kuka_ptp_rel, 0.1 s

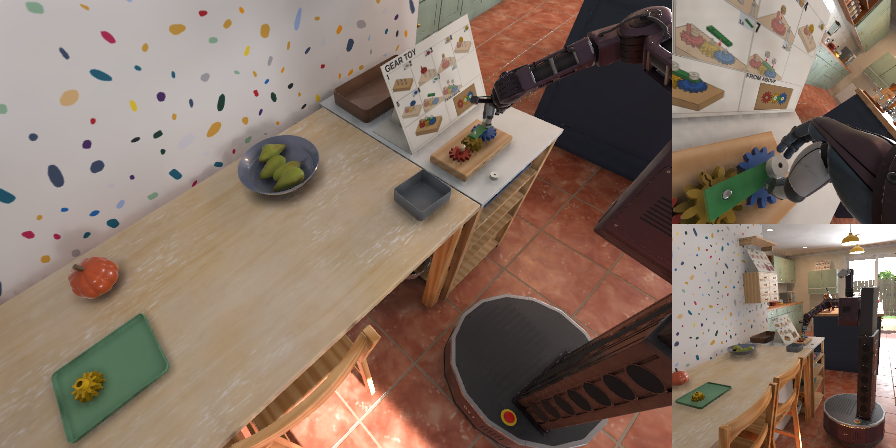R joints 93 36 -120 91 54 -75 117, 568 -220 98, 1 0 -100, 66 -75 0, 33, tips 13 16 104, 20 62 105, 5 62 105, -8 34 56, -18 33 50. Torso joints 627. Base. Camera 54 605 809, 54 -25 -81, -55 -83 -11

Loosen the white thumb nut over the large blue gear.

GRIP(24.9)
SET_thumb({thumb_x -0.1, thumb_y 2.2, thumb_z 0.0})
SET_index({index_x 0.0, index_y -2.6, index_z 0.0})
SET_middle({middle_x 0.0, middle_y -2.6, middle_z 0.0})
